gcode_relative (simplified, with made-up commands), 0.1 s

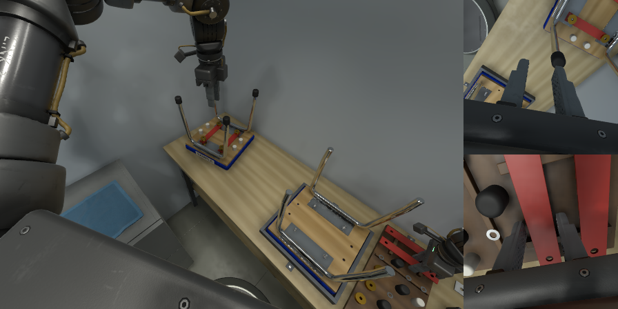R 444 -527 35, 0 0 -100, 89 -47 0, 37. L 601 249 410, 0 -1 -100, 100 -2 0, 29. Base. Camera 123 25 752, 61 21 -76, 32 -95 0

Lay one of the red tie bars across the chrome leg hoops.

T1 G91 G1 X0.0 Y0.0 Z0.0 A0.0 B0.0 C0.0 S0.2
